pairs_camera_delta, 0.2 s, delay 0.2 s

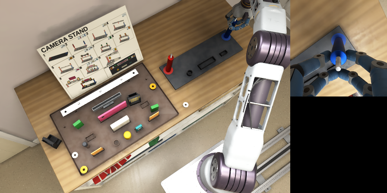R 440 -351 1151, -1 34 94, 100 2 0, 21, tips 18 -18 146, 18 19 146, -18 5 142, -18 -7 143. Camera 1097, 0 -34 -94

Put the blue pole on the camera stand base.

position x=-15 y=-10 z=+4 rotation rx=-0.1 ry=+17.8 rz=+49.4 grip=-15 thumb thumb_x=+1 thumb_y=+15 thumb_z=-5 index index_x=+0 index_y=-19 index_z=-8 middle middle_x=+0 middle_y=-7 middle_z=-3 ring ring_x=+0 ring_y=+7 ring_z=-3
